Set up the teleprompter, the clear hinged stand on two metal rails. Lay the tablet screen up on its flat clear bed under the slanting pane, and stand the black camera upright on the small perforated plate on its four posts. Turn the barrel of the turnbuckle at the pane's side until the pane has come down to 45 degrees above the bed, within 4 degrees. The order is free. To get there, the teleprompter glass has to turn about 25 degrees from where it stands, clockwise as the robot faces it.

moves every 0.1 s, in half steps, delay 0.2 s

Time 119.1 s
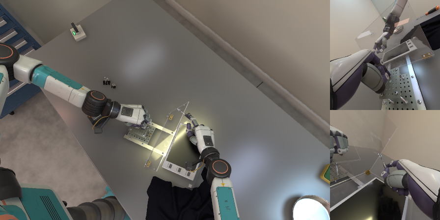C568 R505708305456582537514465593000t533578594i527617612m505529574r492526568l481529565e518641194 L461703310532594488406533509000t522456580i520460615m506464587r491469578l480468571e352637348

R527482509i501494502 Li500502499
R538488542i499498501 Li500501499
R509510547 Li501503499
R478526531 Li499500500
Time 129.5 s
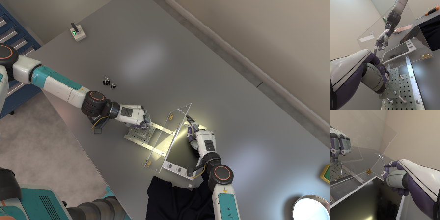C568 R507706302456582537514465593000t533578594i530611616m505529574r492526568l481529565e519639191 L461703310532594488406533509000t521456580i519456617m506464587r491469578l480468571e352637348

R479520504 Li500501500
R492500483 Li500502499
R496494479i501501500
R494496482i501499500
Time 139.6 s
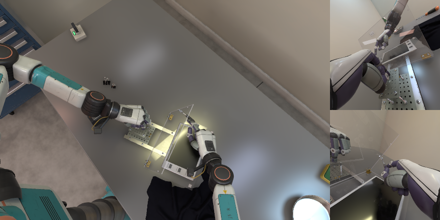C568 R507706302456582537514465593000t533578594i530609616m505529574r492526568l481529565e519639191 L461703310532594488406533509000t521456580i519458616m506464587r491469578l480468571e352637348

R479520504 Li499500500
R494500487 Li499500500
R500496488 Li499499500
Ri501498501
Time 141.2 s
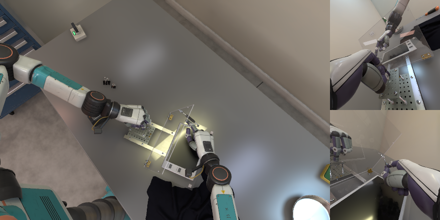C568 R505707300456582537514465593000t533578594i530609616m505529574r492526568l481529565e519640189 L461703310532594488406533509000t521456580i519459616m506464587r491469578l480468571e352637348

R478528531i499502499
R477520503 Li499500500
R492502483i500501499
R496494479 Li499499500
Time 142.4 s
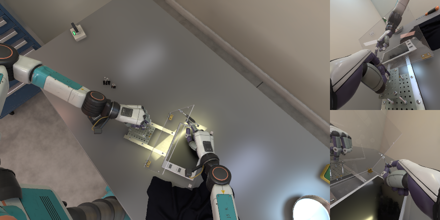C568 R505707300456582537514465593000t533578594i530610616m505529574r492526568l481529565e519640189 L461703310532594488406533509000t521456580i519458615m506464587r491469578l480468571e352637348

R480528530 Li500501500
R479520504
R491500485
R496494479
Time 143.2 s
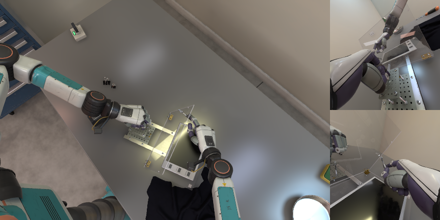C568 R506708305456582537514465593000t533578594i527615613m505529574r492526568l481529565e518641194 L461703310532594488406533509000t521456580i519459615m506464587r491469578l480468571e352637348

R504488479 Li499499501
R527480509i501495503
R538488542i499499501
R509512547i499500500 Li500501499
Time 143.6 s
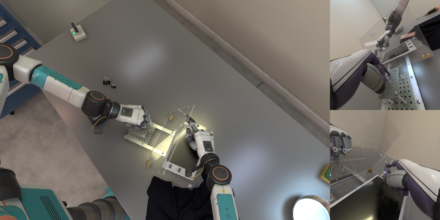C568 R505707300456582537514465593000t533578594i530611615m505529574r492526568l481529565e519640190 L461703310532594488406533509000t521456580i519458615m506464587r491469578l480468571e352637348

R478528531i499501499 Li499498500
R479518504 Li499497501
R493500484
R496496479
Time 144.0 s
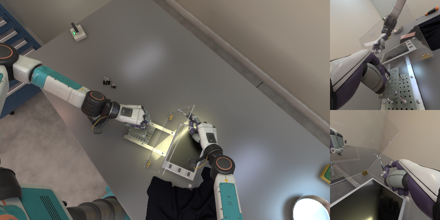C568 R507709308456582537513465593000t533578594i529610616m505529574r492526568l481529565e518641198 L461703310532594488406533509000t521456580i519458616m506464587r491469578l480468571e352637348

R494498480
R488504481i502496502
R483508482 Li499496501
R489500477i503494503
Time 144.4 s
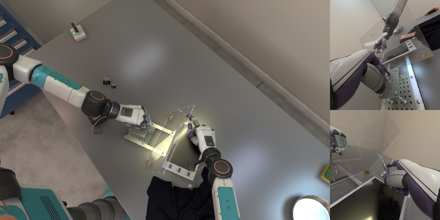C568 R506708306456582537514465593000t533578594i527615613m505529574r492526568l481529565e518640194 L461703310532594488406533509000t521456580i519458616m506464587r491469578l480468571e352637348

R504488479
R527482509i501494503 Li498496502
R537488544i499498501 Li498496502
R510510548i499500500 Li499499501
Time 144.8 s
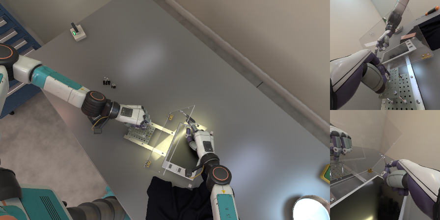C568 R505707300456582537514465593000t533578594i530611615m505529574r492526568l481529565e519640190 L461703310532594488406533509000t521456580i519457615m506464587r491469578l480468571e352637348

R481528531 Li499498501
R477520503 Li499498501
R492500483 Li499499501
R496494479
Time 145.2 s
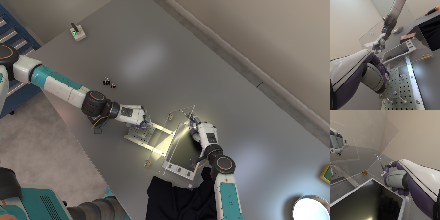C568 R507709308456582537513465593000t533578594i529610616m505529574r492526568l481529565e518641198 L461703310532594488406533509000t521456580i519458615m506464587r491469578l480468571e352637348

R494498480 Li499500500
R486504480 Li500501500
R481508481i502494503
R490500478i503493503
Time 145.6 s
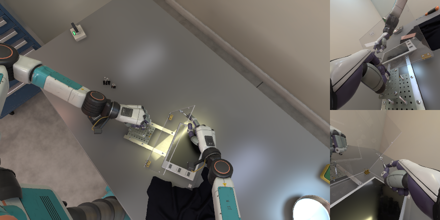C568 R506708305456582537514465593000t533578594i527615613m505529574r492526568l481529565e518640194 L461703310532594488406533509000t521456580i519458615m506464587r491469578l480468571e352637348

R504488479
R527482509i501495502
R536488541i499499500 Li500500499
R509510547i499501500 Li499500500
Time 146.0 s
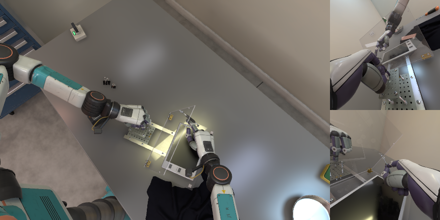C568 R505707300456582537514465593000t533578594i530610615m505529574r492526568l481529565e519639190 L461703310532594488406533509000t521456580i519459616m506464587r491469578l480468571e352637348

R480528532 Li499499500
R479520504
R492500483
R496494479
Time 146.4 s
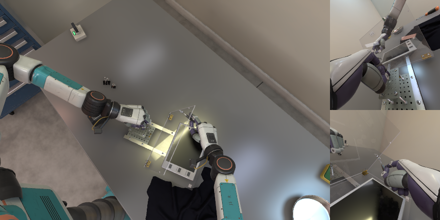C568 R507709308456582537513465593000t533578594i529610616m505529574r492526568l481529565e518641198 L461703310532594488406533509000t521456580i519459615m506464587r491469578l480468571e352637348

R494498480i501496501
R487504483 Li499500500
R481508481i502493503 Li500501500
R490500475i503491504
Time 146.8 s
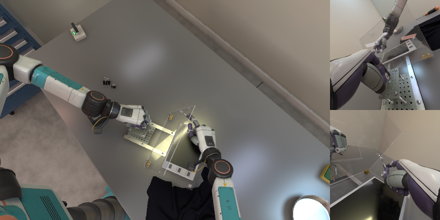C568 R506708305456582537514465593000t533578594i528616613m505529574r492526568l481529565e518640194 L461703310532594488406533509000t521456580i519459615m506464587r491469578l480468571e352637348

R505488477i503490505
R526482511i501495502
R534488544i499501500
R510510548
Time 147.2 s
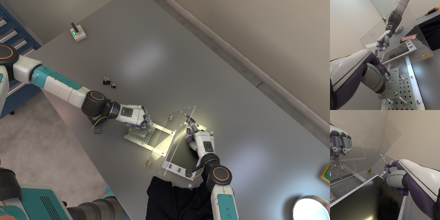C568 R505707300456582537514465593000t533578594i530609616m505529574r492526568l481529565e519639190 L461703310532594488406533509000t521456580i519459615m506464587r491469578l480468571e352637348

R481528531i499502499
R479518504
R494498487
R498496487
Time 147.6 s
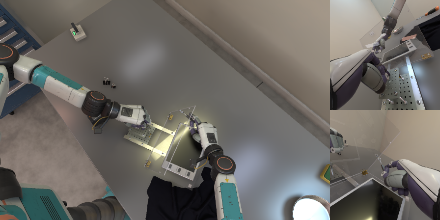C568 R507709308456582537513465593000t533578594i529610616m505529574r492526568l481529565e518641198 L461703310532594488406533509000t521456580i519459615m506464587r491469578l480468571e352637348

Ri501498501
hold
Li500499500
Ri502495502
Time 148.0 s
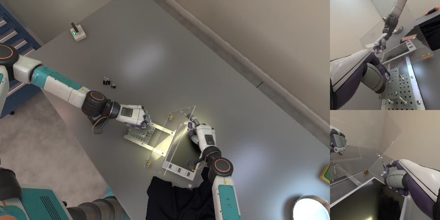C568 R506709307456582537514465593000t533578594i528613614m505529574r492526568l481529565e518641196 L461703310532594488406533509000t521456580i519459615m506464587r491469578l480468571e352637348

R496498495
R490498489i502494503
R482502487 Li499500500
R479506485i503492503 Li500501500
R489498477i504489505
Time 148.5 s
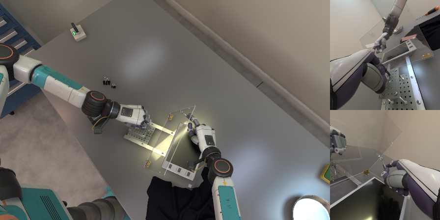C568 R506708306456582537514465593000t533578594i528614614m505529574r492526568l481529565e519640195 L461703310532594488406533509000t521456580i519459615m506464587r491469578l480468571e352637348

R501486475i504487505 Li500501500
R521484508i503490504e502492508
R537488544i500501499
R509510547i499505498
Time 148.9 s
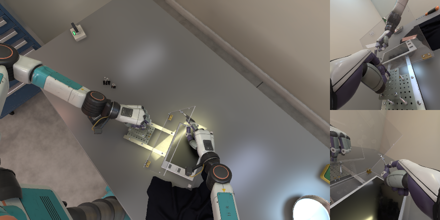C568 R505707301456582537514465593000t533578594i530607617m505529574r492526568l481529565e519639191 L461703310532594488406533509000t521456580i519460615m506464587r491469578l480468571e352637348

R478528531
R479520504
R492500483
R499494478
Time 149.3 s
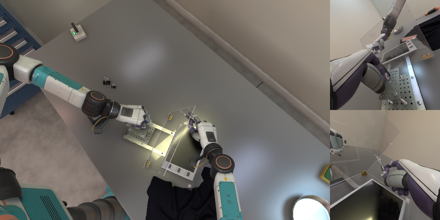C568 R507709309456582537513465593000t533578594i530609616m505529574r492526568l481529565e518641199 L461703310532594488406533509000t521456580i520460615m506464587r491469578l480468571e352637348

R494496482 Li499500500
R487504483 Li500499500
R483508482i501496502
R491498476i502495503
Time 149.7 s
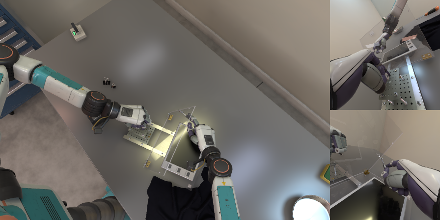C568 R506708306456582537514465593000t533578594i528614614m505529574r492526568l481529565e518641195 L461703310532594488406533509000t521456580i520460615m506464587r491469578l480468571e352637348

R503486476i503492504
R523484509i503491504 Li500500501
R537488544i500496501 Li500501500
R509510547i499499500
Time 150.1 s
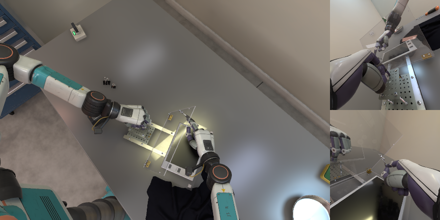C568 R505707301456582537514465593000t533578594i529613615m505529574r492526568l481529565e519640190 L461703310532594488406533509000t521456580i520459614m506464587r491469578l480468571e352637348

R480528530i499501500
R479520504 Li500501500
R491500485i500501500
R498494480
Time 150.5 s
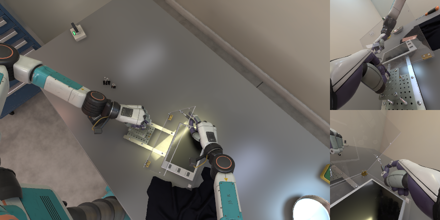C568 R507709309456582537513465593000t533578594i529609616m505529574r492526568l481529565e518641199 L461703310532594488406533509000t521456580i520460614m506464587r491469578l480468571e352637348

R495496481i501500500
R487504483
R483508482 Li500499500
R491498476i503494503
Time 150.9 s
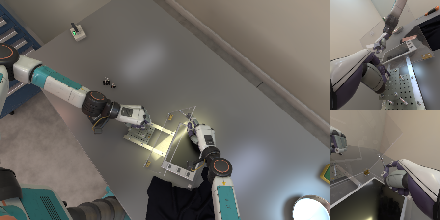C568 R506708306456582537514465593000t533578594i528614614m505529574r492526568l481529565e518641195 L461703310532594488406533509000t521456580i520460615m506464587r491469578l480468571e352637348

R503486476i503492504 Li499498501
R523482509i503491504
R537488544i500496501
R510510548i499499500
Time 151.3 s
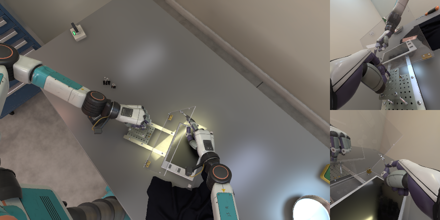C568 R505707301456582537514465593000t533578594i529613615m505529574r492526568l481529565e519640190 L461703310532594488406533509000t521456580i520460615m506464587r491469578l480468571e352637348

R478528531
R479520504 Li499498501
R492502483
R499494478 Li499498501
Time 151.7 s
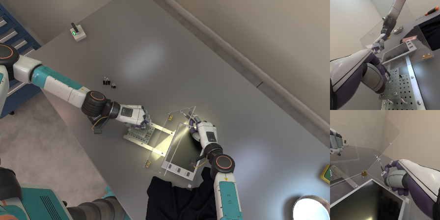C568 R508708309456582537513465593000t533578594i529609616m505529574r492526568l481529565e518641199 L461703310532594488406533509000t521456580i520460615m506464587r491469578l480468571e352637348

R494496482
R489504484i501498501 Li499497501
R483508482i502497502
R491498476
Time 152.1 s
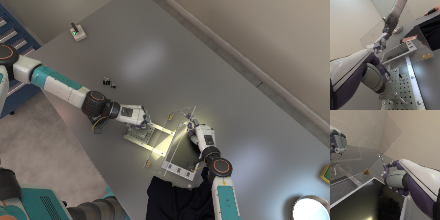C568 R506708306456582537514465593000t533578594i527614614m505529574r492526568l481529565e518641195 L461703310532594488406533509000t521456580i520460615m506464587r491469578l480468571e352637348

R503486476
R523482509i503489505
R537488544i500496502
R510510548i499499500 Li499499501
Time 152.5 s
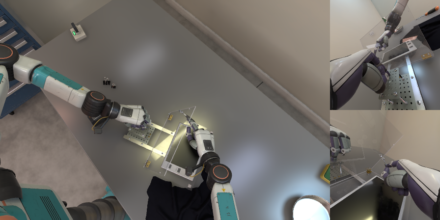C568 R505708302456582537514465593000t533578594i529615614m505529574r492526568l481529565e519640190 L461703310532594488406533509000t521456580i520459614m506464587r491469578l480468571e352637348

R480528530 Li499499501
R479520504 Li499499501
R491500485
R499494478
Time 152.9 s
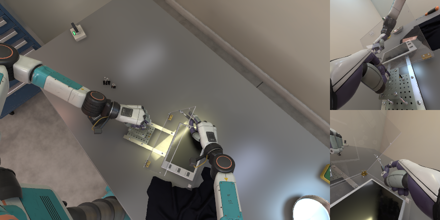C568 R508708309455582537513465593000t533578594i529609616m505529574r492526568l481529565e518641199 L461703310532594488406533509000t521456580i520460615m506464587r491469578l480468571e352637348

R495498481
R487504483i501497501
R483508482i502496502
R491498476i503495502
